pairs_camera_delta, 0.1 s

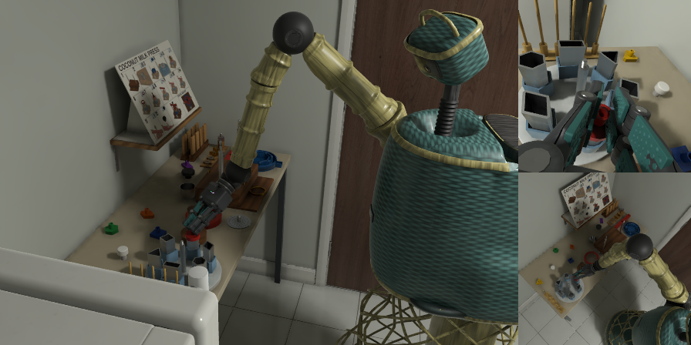R -209 167 1564, -61 75 -26, -70 -35 63, 15. Camera 1005, 2 -89 -46

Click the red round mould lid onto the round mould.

position x=+0 y=+5 z=+2 rotation rx=+0.3 ry=+0.3 rz=-0.4 grip=-6
